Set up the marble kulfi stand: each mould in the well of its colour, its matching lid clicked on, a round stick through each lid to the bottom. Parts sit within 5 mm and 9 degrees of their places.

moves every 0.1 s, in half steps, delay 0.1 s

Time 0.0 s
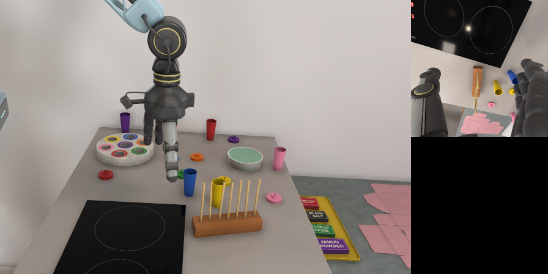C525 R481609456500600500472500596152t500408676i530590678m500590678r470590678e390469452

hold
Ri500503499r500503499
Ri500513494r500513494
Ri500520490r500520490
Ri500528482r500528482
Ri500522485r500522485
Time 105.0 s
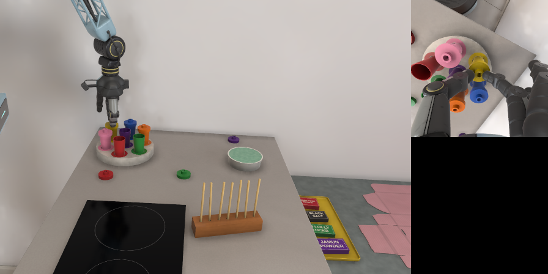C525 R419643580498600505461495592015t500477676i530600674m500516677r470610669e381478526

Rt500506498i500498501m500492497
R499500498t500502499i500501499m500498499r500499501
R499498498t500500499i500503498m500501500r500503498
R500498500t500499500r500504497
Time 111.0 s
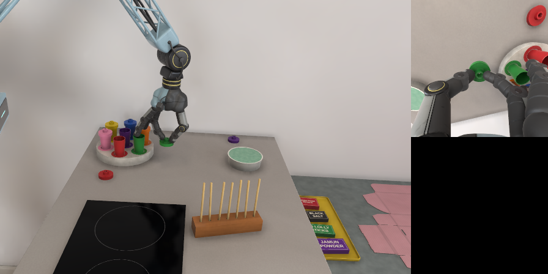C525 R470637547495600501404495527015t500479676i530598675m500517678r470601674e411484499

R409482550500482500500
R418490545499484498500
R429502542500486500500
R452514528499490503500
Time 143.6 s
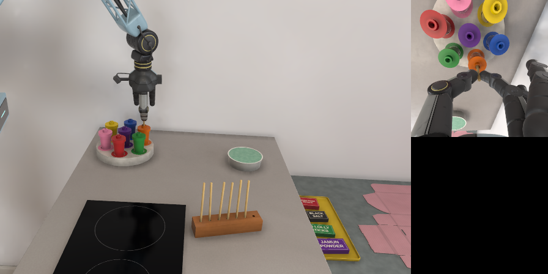C525 R450633577501599512486489598001t500485675i530598675m500510678r470595676e396479514

Ri500501500r500501500
Rt500499500m500501500
Rt500499500
R500496500t500497500m500503500
R500490500t500493500i500508495m500509500r500509495
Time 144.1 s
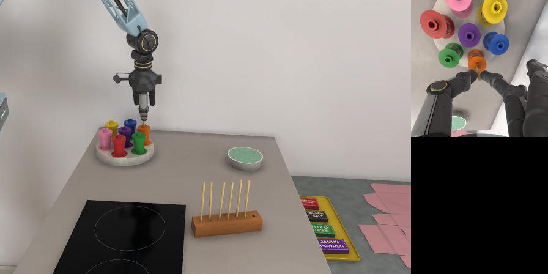C525 R450633577501599512486489598005t500483676i530599675m500512678r470596676e395479514

R500476500t500490500i500514491m500511500r500517491
R503462495t500493500i500515490r500520488
R516456478i500515489r500517488
R535458457t500499500i500513490r500512491
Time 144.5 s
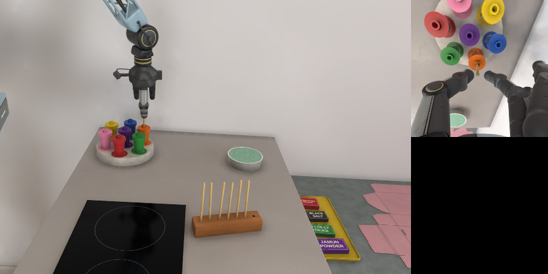C525 R450627576501599512486489598023t500475676i530612667m500522678r470613666e393476510

R555470436i500510492r500509493
R563484423e516496465
R568494417498500501500r500502498
R567500415
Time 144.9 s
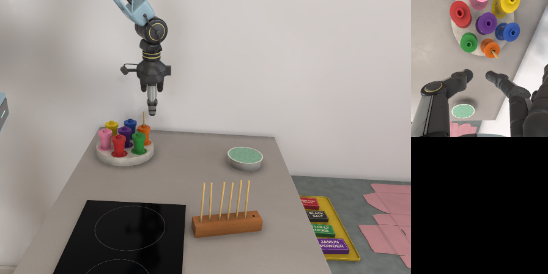C525 R462622562501599512486489598025t500475676i530624658m500523678r470624658e395474502

R569502415r500501499
R571502414r500503497
R569502415498500501500
R568502417
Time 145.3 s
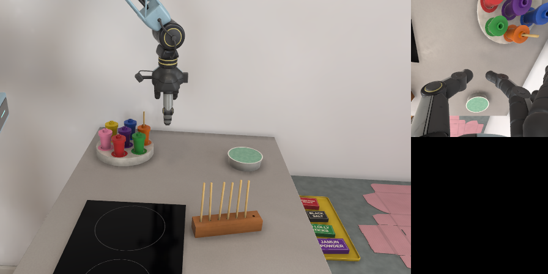C525 R477622543500599511486489598025t500475676i530624657m500523678r470622659e403477494

R568500417
R567502415
R568502417
R568502417498500501500e534522474
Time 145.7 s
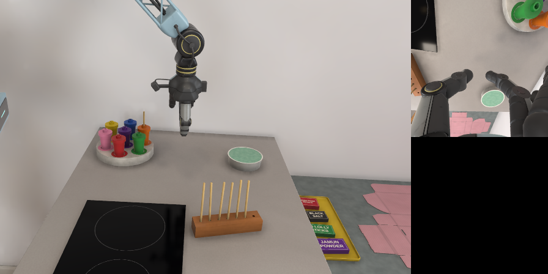C525 R493622524500599511486490598025t500475676i530624657m500523678r470622659e410480486

R570500416e534524476
R568500417
R569502415
R569502415
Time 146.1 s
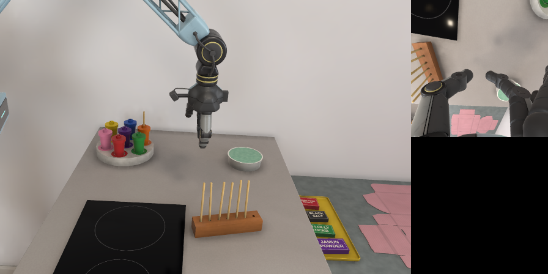C525 R508622506499600510486490598025t500475676i530624657m500523678r470622659e418486479

R568502417497500499500
R568502417
R568502417
R566502418498500501500
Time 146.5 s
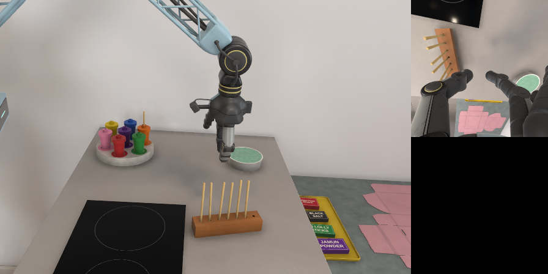C525 R523623487499600509486491599025t500475676i530624657m500523678r470622659e427494471

R560504426
R552506439
R536510457
R522510472
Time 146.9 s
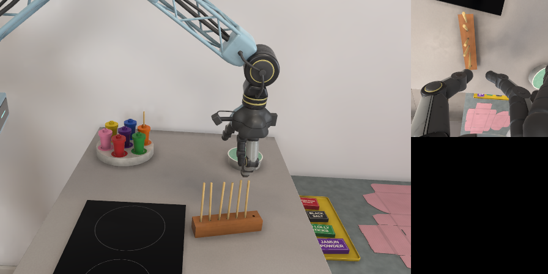C525 R535624472499600509486491599025t500475676i530624657m500523678r470622659e434502464

R511506488
hold
hold
hold
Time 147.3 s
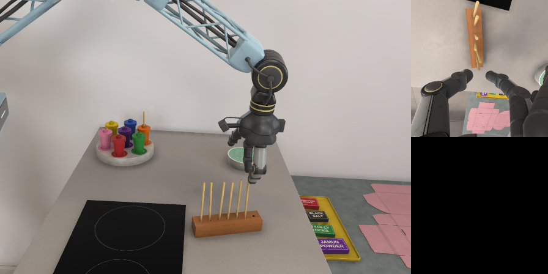C525 R537625470499600508486491599025t500475676i530624657m500523678r470622659e435504464

R500500500
R500510500t500503500m500496500r500502498
R500526500t500504500m500495500
R498536501t500504500m500495500
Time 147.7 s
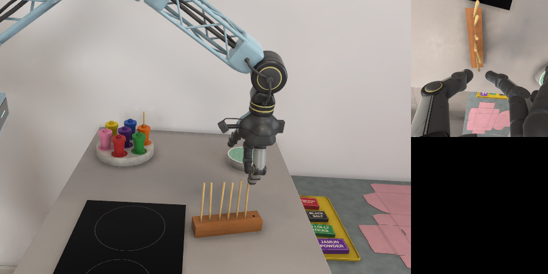C525 R537627470499600508486492599020t500476676i530624657m500520678r470622660e436505464

R498534501t500504500m500495500r500503497
R500526500t500504500m500495500
R500518500t500504500m500495500e506508506
R500512500t500504500m500494500
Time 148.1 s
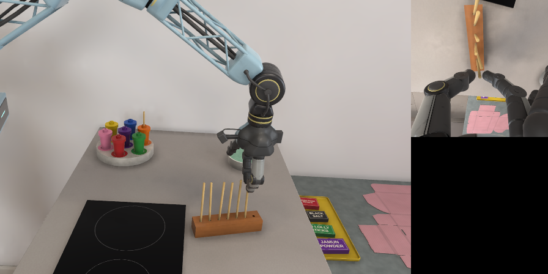C525 R537634470499600508486492599010t500481676i530624657m500515678r470621660e438507464

Rt500504500m500494500
Rt500504501m500494500
Rt500504500
Rt500501499m500496498
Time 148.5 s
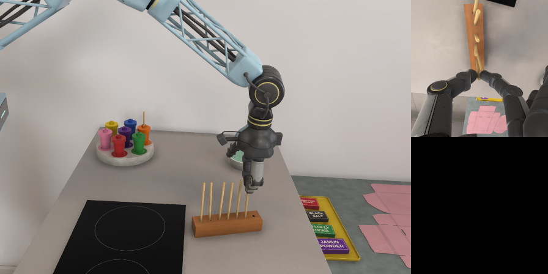C525 R537634470499600508486492599003t500484676i530624657m500510679r470621660e438507464

R498496501t500504498i500496503m500492496r500501499
R500486500t500506497i500493506m500488494r500497503
R500470500t500507497i500492506r500493505
R500456500t500508497i500492506m500488495r500492506
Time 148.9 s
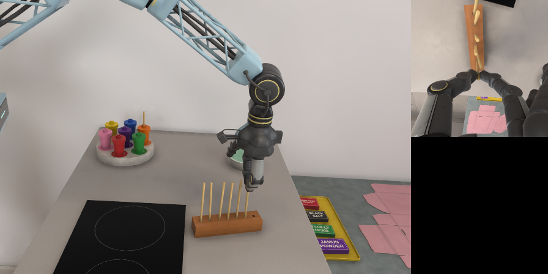C525 R537631470499600508486492599001t500484676i530618662m500509678r470617664e437506464

R500440500i500492506r500492506
R500424500i500492505r500492505
R497410503501500502500i500492505r500493505
R492400507i500492505r500496503
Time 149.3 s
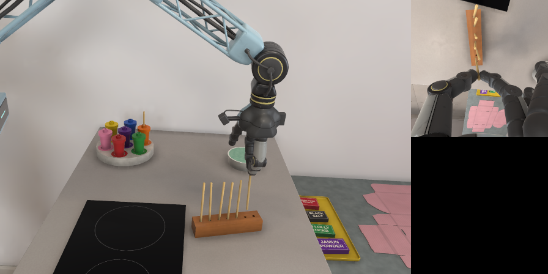C525 R537615470499600508486491599001t500485675i530608669m500509678r470607670e432500464

R480404521i500492505r500496502
R460416540i500492505r500501499
R445440556i500491504
R434466568499500503500
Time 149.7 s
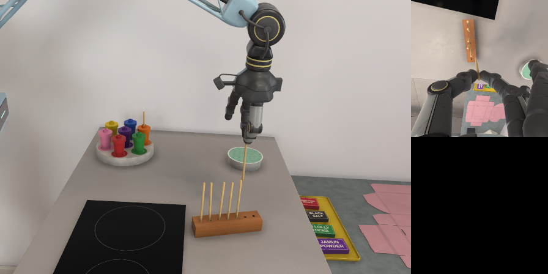C525 R529597478499600509486491599001t500485675i530599674m500509678r470602674e422489468

R427490574
R427502574
R425508575
R425510573e456468533
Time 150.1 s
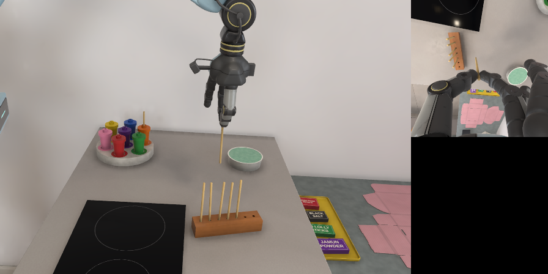C525 R513597494498600508486492599001t500485675i530595676m500509678r470603674e410479474

R425510575501500502500
R428508576
R427508574
R425508573501500502500
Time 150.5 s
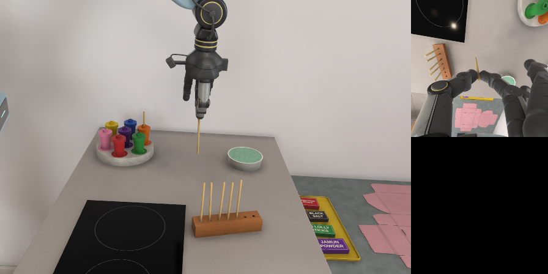C525 R497599511498600508486492599001t500485675i530595676m500509678r470603674e401473480

R425508575
R426508577501500502500
R427508574
R427510574501500502500
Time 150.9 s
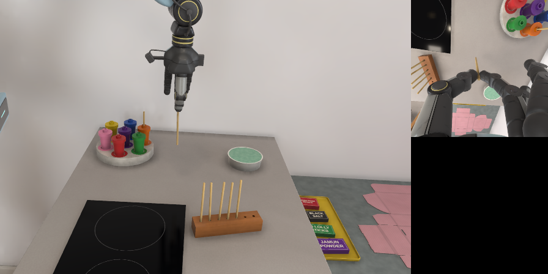C525 R480601527497600508486492599001t500485675i530595676m500509678r470603674e392469485

R425510575
R425510575
R425508575499500503500
R427508574
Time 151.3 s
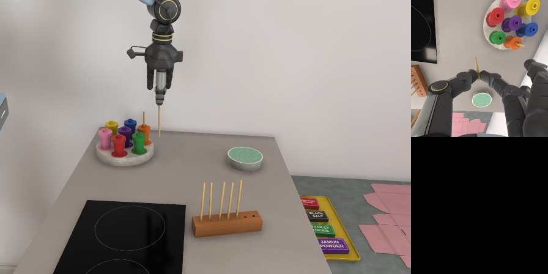C525 R464603544497600507486492599001t500485675i530595676m500509678r470603674e386467490

R432510570
R438512560
R450512548
R468514531
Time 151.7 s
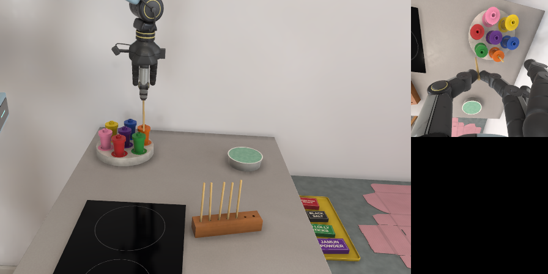C525 R450606557496600507486493599001t500485675i530595676m500509678r470603674e382466495

R484510516
R496504506
hold
hold
R498504501503500501500
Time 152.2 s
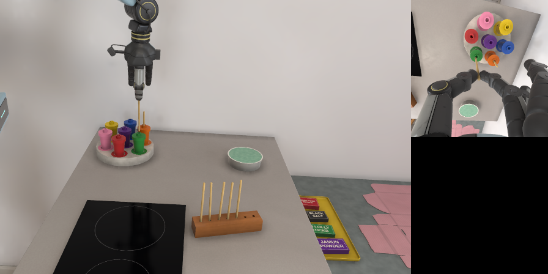C525 R448607559496600507486492599001t500485675i530595676m500509678r470603674e382467496

R496508501
R498508501
R500506500
R500510500
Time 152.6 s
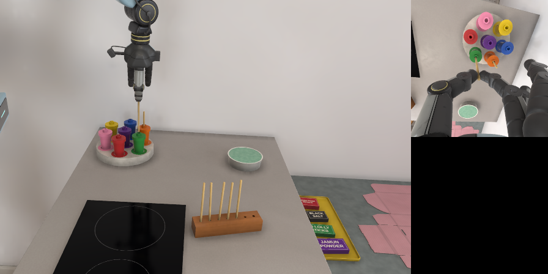C525 R448609560495600508486491599001t500485675i530595676m500509678r470603674e383467496

R500518500
R500534500
R500548500
R499562498
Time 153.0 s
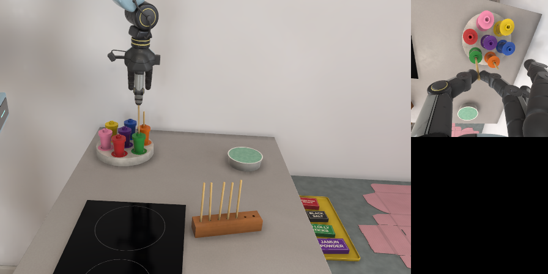C525 R448614560495600508486491599001t500485675i530595676m500509678r470603674e387469498

R499570498
R500566500e531524526
R500556500e524520524
R497538499
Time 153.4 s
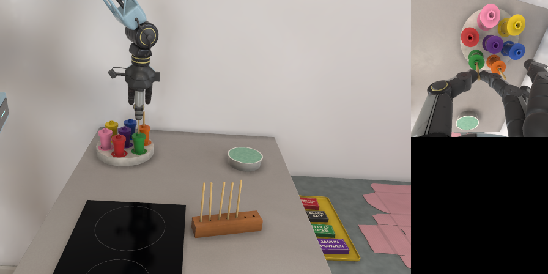C525 R448629560495600508486491599001t500485675i530595676m500509678r470603674e395475503

R499522498
R500512500
hold
hold
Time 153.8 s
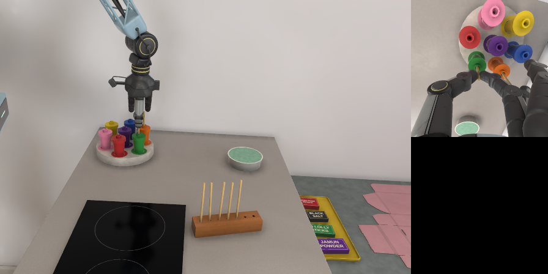C525 R448633560495600508486491599001t500485675i530595676m500509678r470603674e396476504

hold
R500498500t500506498i500499501m500492497r500504498
Rt500502499i500500501m500497499r500501499
Rt500499500i500500499m500501500r500499500
Ri500500499r500499501
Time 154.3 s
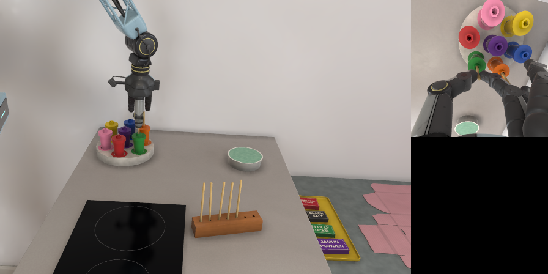C525 R448633560495600508486491599002t500484675i530595676m500510678r470604673e396476504

Rt500499500
Rt500499500i500501500m500500499
R499496498t500496500i500504499m500503500r500502499
R499490498t500492500i500511495m500510500r500508495
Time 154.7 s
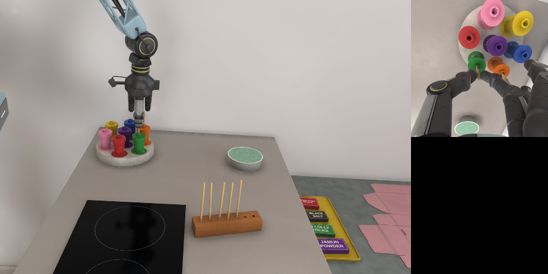C525 R448633560495600508486491599005t500483676i530596675m500511678r470604673e396476504

R500476500t500489500i500516491m500513500r500514490
R503462497t500493500i500516490m500510500r500511492
R519456481t500497500i500515490m500505500r500506495
R536458461t500501500i500511492r500510492
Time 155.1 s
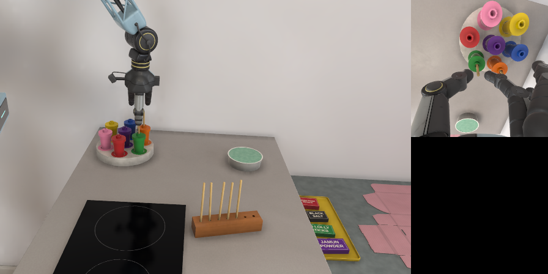C525 R448627559496600508486491599025t500474676i530612666m500522678r470614666e393473501

R554472440500500500500t500501500i500509494r500510492
R567484428i500507495
R571494422
R573500422499500498500r500503497
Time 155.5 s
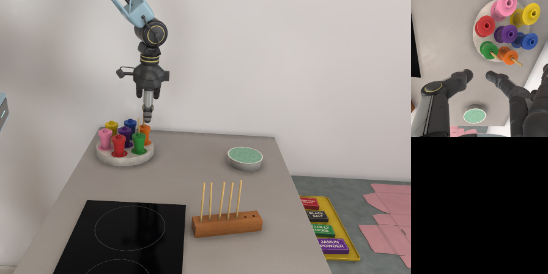C525 R461621545496600508486491599025t500475676i530624658m500523678r470623659e396472493

R574502423
R570502423i500501499
R571502422
R571502422i500502498
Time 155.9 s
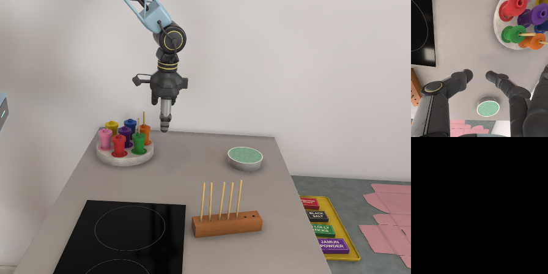C525 R477621528496600508486491599025t500475676i530623658m500523678r470625657e403475486

R571502422499500498500
R571502422e532518475
R571502422e534522476
R572502424
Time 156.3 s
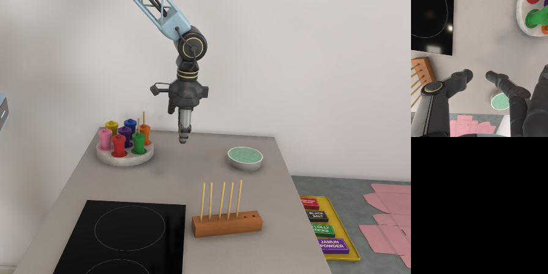C525 R493622511497600508486491599025t500475676i530623659m500523678r470625657e411480480

R572502424
R571502422
R571502422499500496500
R571502422
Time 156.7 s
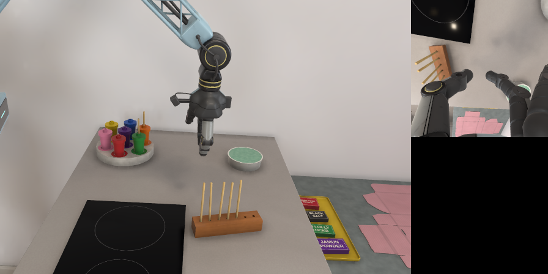C525 R509622494497600508486491599025t500475676i530623659m500523678r470625657e419487472

R570502423
R570504425
R564506431
R553506443
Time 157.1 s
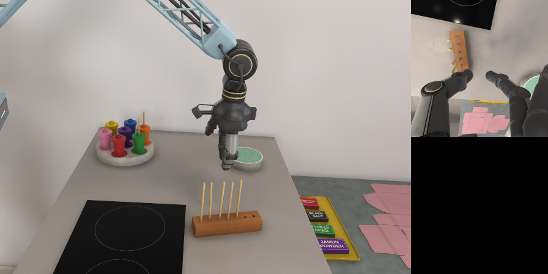C525 R524623477498600508486492599025t500475676i530623659m500523678r470625657e428495465

R538508460501502497500
R524510476
R511506488499500498500
hold
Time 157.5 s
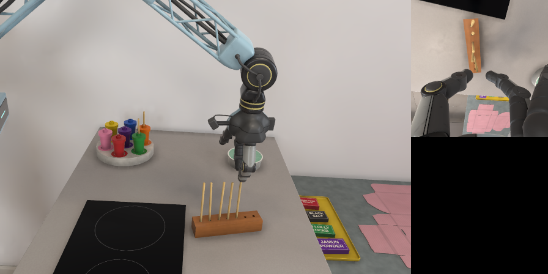C525 R531625469498600509486491599025t500475676i530623659m500523678r470625657e432500461

hold
R498500501
R500504500t500502500i500502498m500498500
R501518502t500505500m500495500
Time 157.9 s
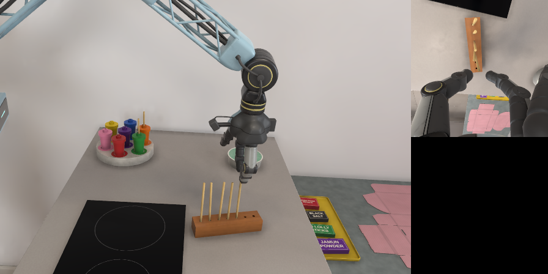C525 R532625469499600508486491599025t500475676i530623659m500523678r470625657e432500461

R499530503m500495500
R498534501t500505500m500495500
R500530500t500505500m500495500
R500522500t500505500m500495500
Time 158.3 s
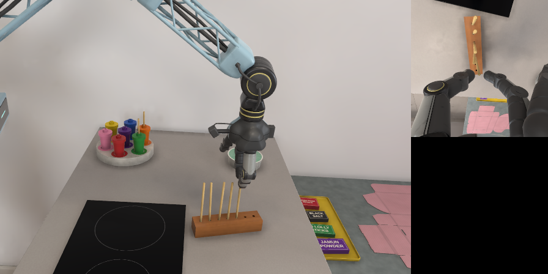C525 R532631469499600508486491599015t500480676i530622659m500518678r470625657e434503461

R500516500t500505500m500494500
Rt500505500m500494500
Rt500505500m500494500
Rt500505500m500494500
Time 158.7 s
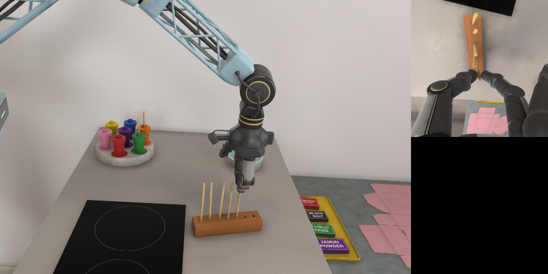C525 R532634469499600508486491599004t500485676i530622660m500512679r470625657e435503461

Rt500502499i500502498m500495498r500499501
Rt500504497i500499500m500491495r500494505
R500492500t500507496i500495504m500487493r500493506
R500480500i500493506m500489494r500493506e493490511
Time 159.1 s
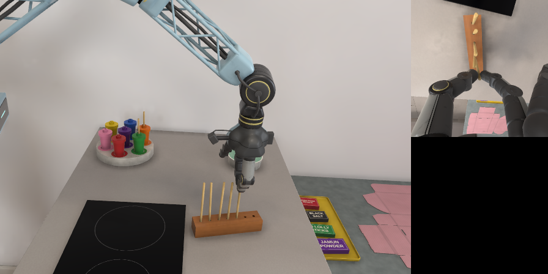C525 R532634469499600508486491599001t500485676i530619662m500510678r470622659e435503461

R500462500t500508497i500494505m500489495r500492506e489484510
R499448503i500495503r500492506
R491434505i500495503r500492506
R482424516r500492505
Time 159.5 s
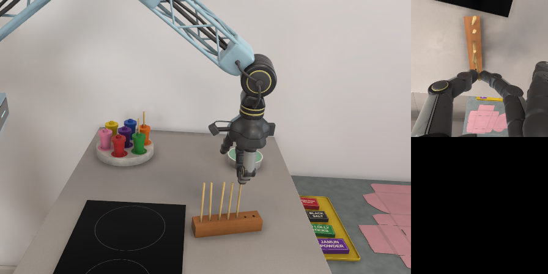C525 R531625470499600508486491599001t500486675i530609670m500510678r470613666e430498463

R464426537r500492505
R446436555i500504497r500492505
R435454565i500505497r500492504
R430468571501500502500
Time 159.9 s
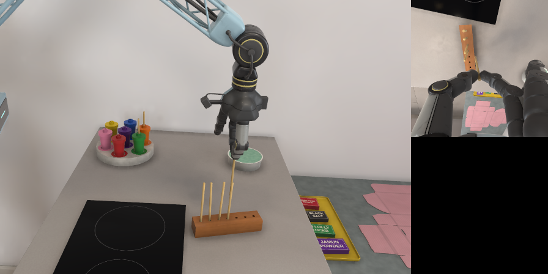C525 R522610479500600508486492599001t500486675i530602674m500510678r470604672e419486467

R429478573503500501500
R429482573r500496502
R427482572
R427482574
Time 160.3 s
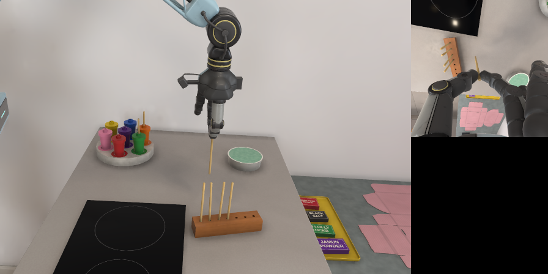C525 R507605495500600509486491599001t500486675i530608671m500510678r470597675e407477473

R427484574
R427484574503500501500
R427482574
R427482574
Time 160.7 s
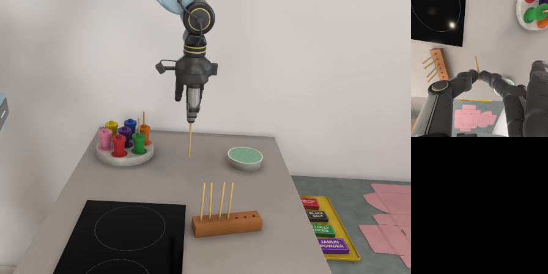C525 R490601511500600510486490599001t500486675i530608670m500510678r470596676e396470478

R428482576
R427482574
R429482572503500501500
R429484572
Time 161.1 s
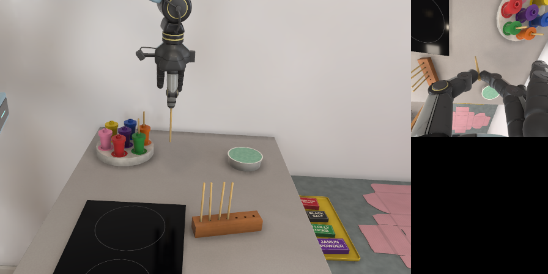C525 R474598528500599510486490599001t500486675i530608670m500510678r470596676e385465482

R427484574
R428482576
R427484574
R429484573
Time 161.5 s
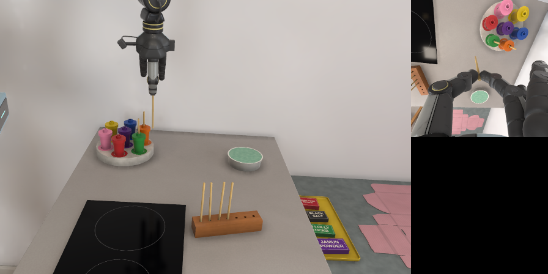C525 R458594544500599511486489598001t500486675i530608670m500510678r470596676e376462485

R429486572503500501500
R427492574
R429512572
R437534565
